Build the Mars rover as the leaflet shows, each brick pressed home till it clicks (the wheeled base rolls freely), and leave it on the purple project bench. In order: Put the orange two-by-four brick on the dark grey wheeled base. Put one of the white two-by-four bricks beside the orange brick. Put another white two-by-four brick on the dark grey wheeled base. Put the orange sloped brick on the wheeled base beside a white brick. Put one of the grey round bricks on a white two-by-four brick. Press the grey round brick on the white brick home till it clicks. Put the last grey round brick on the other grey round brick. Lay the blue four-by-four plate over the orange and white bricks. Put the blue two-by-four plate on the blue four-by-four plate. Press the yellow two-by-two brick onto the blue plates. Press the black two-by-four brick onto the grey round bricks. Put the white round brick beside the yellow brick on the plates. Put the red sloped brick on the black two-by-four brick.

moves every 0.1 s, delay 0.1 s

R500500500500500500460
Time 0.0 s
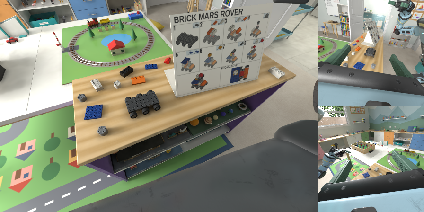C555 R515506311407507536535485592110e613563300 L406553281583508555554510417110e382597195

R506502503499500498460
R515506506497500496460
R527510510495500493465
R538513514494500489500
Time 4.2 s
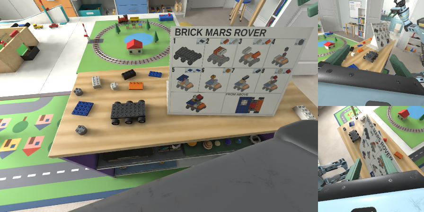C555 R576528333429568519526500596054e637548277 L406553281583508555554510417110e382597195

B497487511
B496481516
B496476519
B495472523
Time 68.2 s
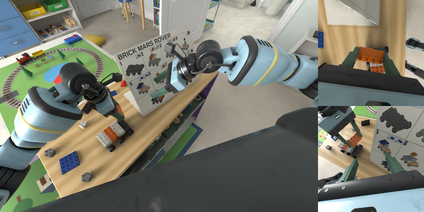C555 R494594335427568509512500599073e608558308 L459616319523597513549500413063e402590256

L511501495500482500500e503503500
L509504495500485500500e499499500
L506509495500488500500e499502498
L503514497500493500500
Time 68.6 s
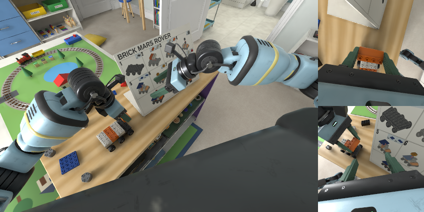C555 R494593335427568509512500599073e608558308 L464616316519597518569500428063e403591256

L500519497500497500500
L498520498500499500500
L499517499
L499510499
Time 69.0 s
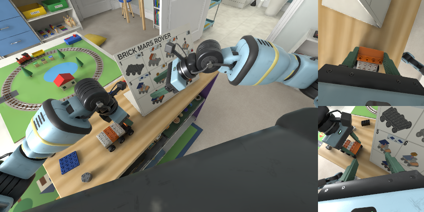C555 R494593335427568509512500599073e608558308 L464624315518597519573500431063e403594253

hold
L500500500
hold
L500501499
L498503498
L496505496
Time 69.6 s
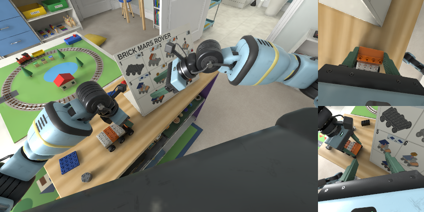C555 R494593335427568509512500599073e608558308 L464626315518597519572500431063e403595252

L495506495
L495506495
L497504497500501500500
hold
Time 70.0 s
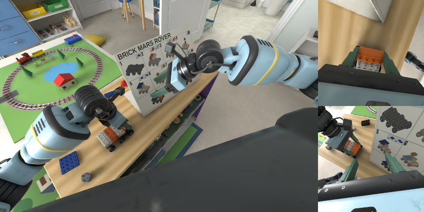C555 R494593335427568509512500599073e608558308 L462628313518597519573500431063e401596249

hold
L499504499499500500500
L499508498
L500510499
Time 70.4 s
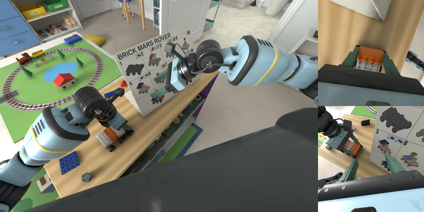C555 R494593335427568509512500599073e608558308 L461629313518597518572500431063e400596249

L500513500
L499517500
L499519499
L498519498
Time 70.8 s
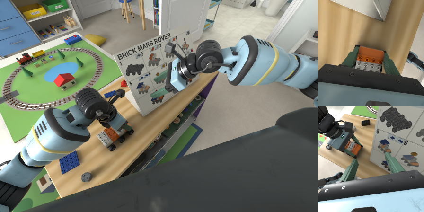C555 R494593335427568509512500599073e608558309 L462631314519596519572500430063e400597249

L498519498
hold
hold
hold
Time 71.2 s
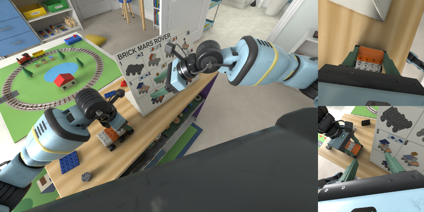C555 R494593335427568509512500599073e608558309 L462631314519596519572500430063e400597249

hold
L498513499
L499508499
L499504499
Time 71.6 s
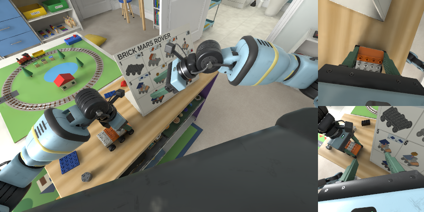C555 R494593335427568509512500599073e608558309 L461631313519596519572500430063e400597249

L500501500499500501511
L500500500
L500500500
hold
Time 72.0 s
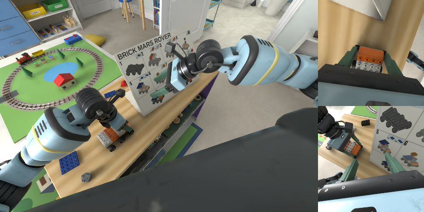C555 R494593335427568509512500599073e608558308 L462630313518597518572500430074e401596249

L500498500
L500489500
L497479499500499499480
L483476494502495498500
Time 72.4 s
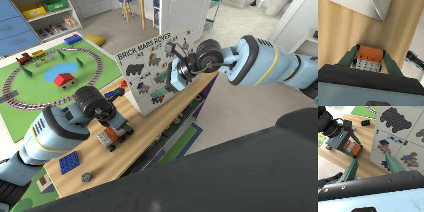C555 R494593335427568509512500599073e608558308 L462627313518597518572500431074e400596249

L467481487504490496500
L457491482506487495500
L452501481507485495500
L450505482508485495500
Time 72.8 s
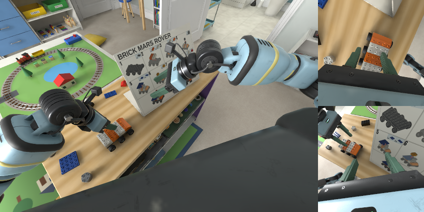C555 R494593335427568509512500599073e608558308 L447621307520594528582500443054e390594240

L451505482508486496500
L450505481507485497500
L449505481508485497500
L449505481508485497500
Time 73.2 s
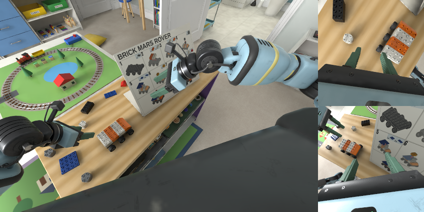C555 R494593335427568509512500599073e608558308 L425623299517589543593500463054e376591215

L449505481508485497500
L449505481509485498500
L451505482509486499500
L458505485507488500500
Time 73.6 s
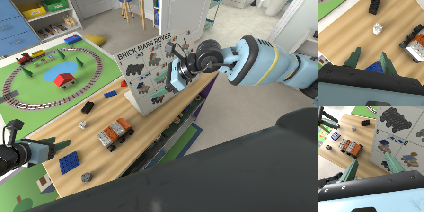C555 R494593335427568509512500599073e608558308 L403625290509581557599500485054e368577190

L466507488506491500500
L477512492504494500500
L487516495502496500500
L494511498
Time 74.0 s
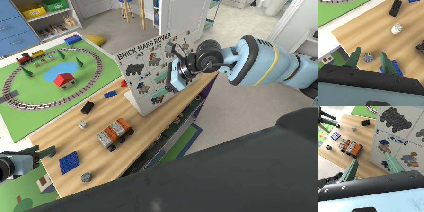C555 R494593335427568509512500599073e608558308 L390629285502577564600500497054e365564181

L498504499
hold
hold
L502509500
L502516500500501500493
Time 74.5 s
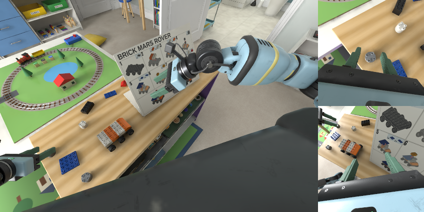C555 R494593335427568509512500599073e608558308 L389631285501577564600500498054e365565180

L501516499
L501511499
L501506500
L500502500
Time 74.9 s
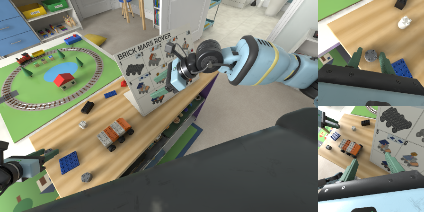C555 R494593335427568509512500599073e608558308 L389637285502577564600500497047e367570180

hold
L500500500500500500460
L500500500500500500460
L500500500500500500461
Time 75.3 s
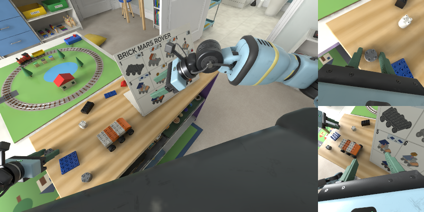C555 R494593335427568509512500599073e608558308 L389637285502577564600500497038e367571180

hold
L500499500
L500492500
L500483500
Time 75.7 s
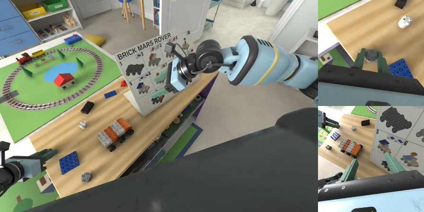C555 R494593335427568509512500599073e608558308 L389637285502577564600500497030e367571179

L500480500
L500481500
L501489500
hold
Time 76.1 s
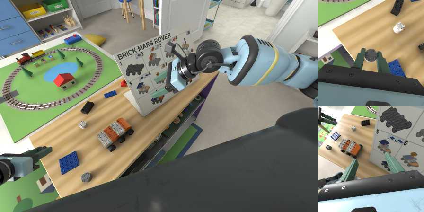C555 R494593335427568509512500599073e608558308 L389629285501577564600500497030e365564180

hold
hold
L505495502500503500500
L512490505500507500500
L522490508500512500500
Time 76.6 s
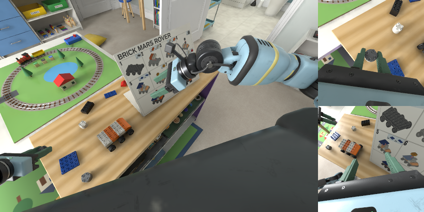C555 R494593335427568509512500599073e608558308 L390628285503577564600500495030e365563180

L530493510500515500500
L534494512500517500500
L535494512500519500500
L535495512500519499500
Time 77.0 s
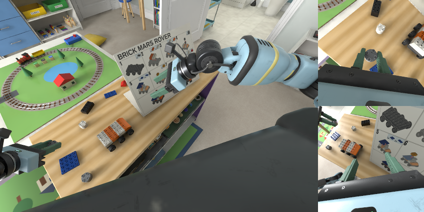C555 R494593335427568509512500599073e608558308 L402624289516577562597500475030e366569184

L535495512500518499500
L535495511500518500500
L535495511500518500500
L535495511500518500500
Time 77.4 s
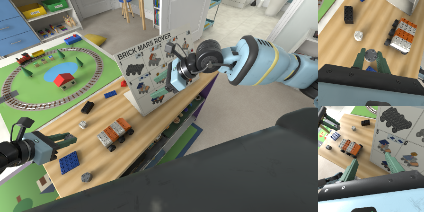C555 R494593335427568509512500599073e608558308 L418622294533576555586500448030e368579194

L534495511500518500500
L534495510500518500500
L534495510500518500500
L534494510500518500500
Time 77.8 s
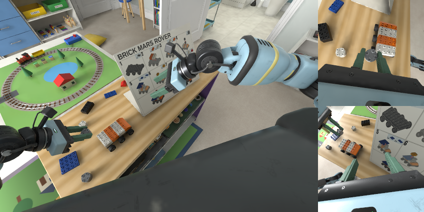C555 R494593335427568509512500599073e608558308 L433620299547576544568500427030e372587207

L533495510500518500500
L531496510500517500500
L528497509500516500500
L524498507500514500500
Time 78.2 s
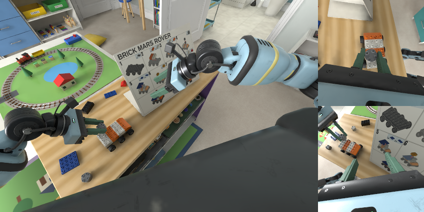C555 R494593335427568509512500599073e608558308 L447618304557576530546500411030e379591222

L520500506500511500500
L514505504500507500500
L509509502500504500500
L504508501500502500500
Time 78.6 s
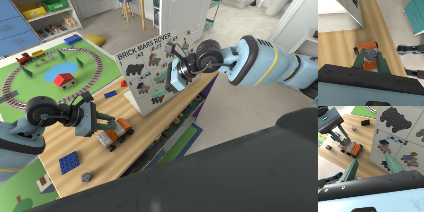C555 R494593335427568509512500599073e608558308 L456618306561576519530500405030e384593231

hold
hold
hold
L501505500
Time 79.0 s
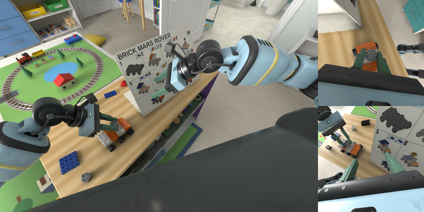C555 R494593335427568509512500599073e608558308 L457620307562576518528500404030e385594232

L502510500500501500500
hold
L500502500
hold
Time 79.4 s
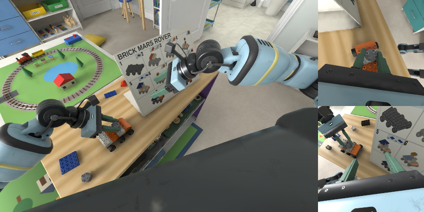C555 R494593335427568509512500599073e608558308 L457623307562576518527500404030e385595232

hold
L500504501
L500508501499499500500
L500509500
L499511499500500501500
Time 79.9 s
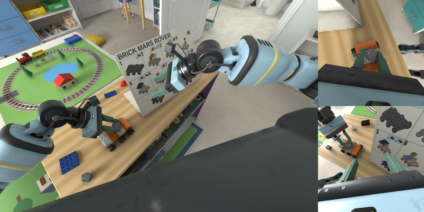C555 R494593335427568509512500599073e608558308 L458624307562576518528500404030e386595232

L499514499499501502500
L499517499499501503500
L498518499
L498518498
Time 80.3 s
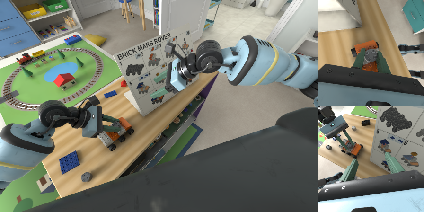C555 R494593335427568509512500599073e608558309 L457624308563575518528500404030e386595232

hold
hold
hold
L498520499499500504500
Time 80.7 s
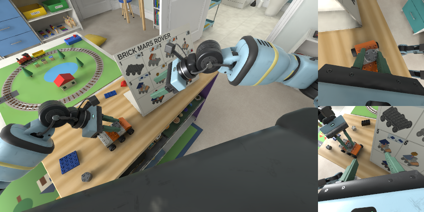C555 R494593335427568509512500599073e608558309 L457624308563575518528499404030e386595232

L498522499
L498522498
hold
hold
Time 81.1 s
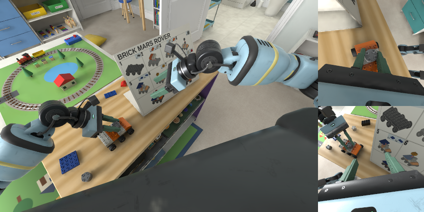C555 R494593335427568509512500599073e608558309 L457624308564575518528499404030e386596232

hold
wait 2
L498516499
L499510499500500503500
L500505500
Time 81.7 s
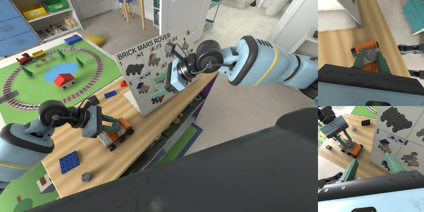C555 R494593335427568509512500599073e608558309 L457624307563576517528499404030e386595232

L500501500501500502511
L500500500
hold
hold
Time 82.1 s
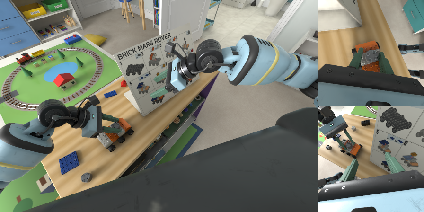C555 R494593335427568509512500599073e608558308 L458624307562576518528499404041e386595232

L501499500
L501491500
L500482500500500500460
L500486500500500499460
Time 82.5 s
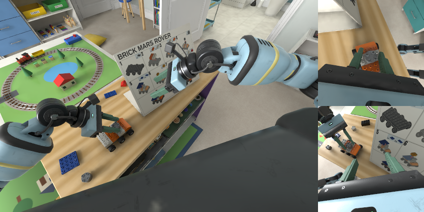C555 R494593335427568509512500599073e608558308 L458621307562576518528500404041e386595232

L500495500500500499460
L501500500501500499472
L501501500501500499500
L500504500
